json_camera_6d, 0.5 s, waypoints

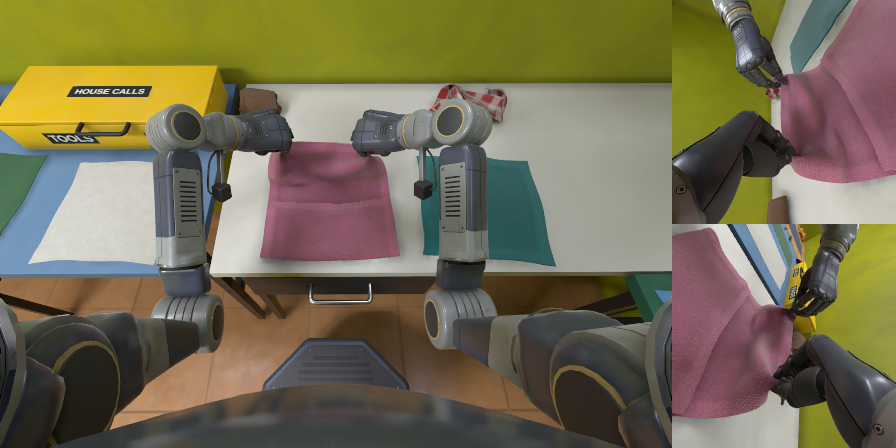R 66 -159 661, -4 -2 100, -98 -18 -5, 0, tips 13 37 124, 22 50 126, 2 50 126, -13 47 122, -27 49 109. L -120 -164 662, 3 -5 100, -97 25 4, 0, tips 14 -46 123, 23 -53 127, 4 -44 123, -13 -47 122, -28 -49 109. Base. Head 0 62. Camera 1400, 0 -47 -88
{"right": {"position": [0.066, -0.159, 0.661], "rotation": [-0.181, 0.983, 0.014, -0.983, -0.180, -0.045], "gripper": 0.000, "thumb": [0.013, 0.037, 0.124], "index": [0.022, 0.050, 0.126], "middle": [0.002, 0.050, 0.126], "ring": [-0.013, 0.047, 0.122], "little": [-0.027, 0.049, 0.109]}, "left": {"position": [-0.120, -0.164, 0.662], "rotation": [0.248, 0.968, 0.042, -0.968, 0.246, 0.044], "gripper": 0.000, "thumb": [0.014, -0.046, 0.123], "index": [0.023, -0.053, 0.127], "middle": [0.004, -0.044, 0.123], "ring": [-0.013, -0.047, 0.122], "little": [-0.028, -0.049, 0.109]}, "base": [0.000, 0.000, 0.000], "head": [-0.001, 1.083]}

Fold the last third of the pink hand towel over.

{"right": {"position": [0.070, -0.139, 0.632], "rotation": [-0.243, 0.954, 0.178, -0.969, -0.230, -0.090], "gripper": 0.000, "thumb": [0.021, 0.078, 0.101], "index": [0.018, 0.026, 0.114], "middle": [0.006, 0.036, 0.118], "ring": [-0.013, 0.047, 0.122], "little": [-0.027, 0.049, 0.109]}, "left": {"position": [-0.119, -0.143, 0.632], "rotation": [0.248, 0.951, 0.188, -0.968, 0.236, 0.080], "gripper": 0.000, "thumb": [0.021, -0.083, 0.100], "index": [0.018, -0.025, 0.112], "middle": [0.005, -0.037, 0.119], "ring": [-0.013, -0.047, 0.122], "little": [-0.028, -0.050, 0.109]}, "base": [0.000, 0.000, 0.001], "head": [-0.001, 1.081]}
